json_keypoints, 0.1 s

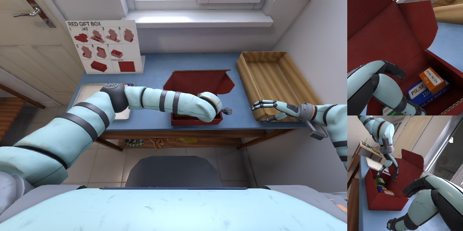R 350 -363 904, 6 54 -84, 58 67 47, 59, tips 13 3 104, 18 75 105, 4 76 105. L 409 -137 868, 3 -17 -98, -100 -6 -1, 73, tips 13 4 105, 18 -82 106, 3 -82 105. Base. Head 0 56. Camera 129 -3 1341, 44 0 -90, 0 -100 0
{"right": {"points": [342.8, -427.8, 1004.8, 326.9, -389.2, 885.5, 372.9, -336.4, 922.8], "thumb": [12.6, 3.4, 104.0], "index": [17.7, 75.1, 105.0], "middle": [3.7, 75.6, 105.0]}, "left": {"points": [405.9, -115.8, 986.0, 362.4, -139.6, 867.2, 455.6, -133.8, 868.6], "thumb": [12.8, 4.0, 104.6], "index": [17.7, -81.9, 105.6], "middle": [3.3, -82.1, 105.0]}, "base": [0.0, 0.0, 0.000], "head": [0.001, 0.977]}

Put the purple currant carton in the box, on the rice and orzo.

{"right": {"points": [343.0, -427.3, 1005.1, 327.2, -388.9, 885.8, 373.0, -336.1, 922.9], "thumb": [12.5, 3.5, 104.1], "index": [17.9, 74.7, 105.7], "middle": [3.7, 75.0, 105.0]}, "left": {"points": [398.5, -65.6, 987.7, 354.2, -89.5, 869.0, 447.7, -81.2, 869.6], "thumb": [12.8, 4.5, 104.8], "index": [17.6, -82.1, 105.6], "middle": [3.4, -82.8, 105.8]}, "base": [0.0, 0.1, 0.000]}
